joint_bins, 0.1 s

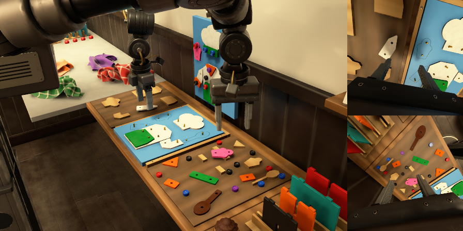R joints 108 37 -126 103 -62 8 82, 522 -311 168, 0 0 -100, -95 32 0, 60. L joints 94 10 -126 117 -56 -11 20, 399 115 71, 0 0 -100, 14 -99 0, 73. Torso joints 894. Base. Camera 152 -964 607, 27 83 -48, 94 -34 -6

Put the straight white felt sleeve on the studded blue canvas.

127 128 128 128 129 127 128 140 126 137 127 131 127 123 99 169 130 128 128 128
